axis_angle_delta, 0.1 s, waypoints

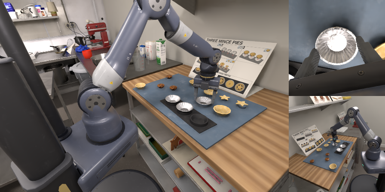R 475 -288 40, 0 0 -100, 7 -100 0, 72. Base. Camera -183 -424 437, 68 54 -49, 58 -81 -9

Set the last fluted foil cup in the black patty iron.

position: 0.0 0.0 1.2; rotation: 0.54 0.23 0.81 0.6; gripper: 7.1
base: 0.0 -0.1 0.0
